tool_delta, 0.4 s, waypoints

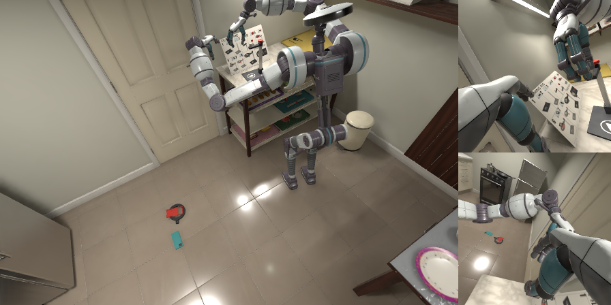R -26 770 1667, 0 100 -9, -96 -3 -29, 56, tips 21 20 153, 34 96 155, 9 96 155. L -203 815 1701, 31 87 37, -28 46 -84, 119, tips 21 14 152, 30 -130 154, 6 -130 154. Base. Camera 1976, -9 77 63, 99 11 0

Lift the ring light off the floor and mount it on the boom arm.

R500501498500501500501t500500500i500501500m500500499 L500500500 B500500500
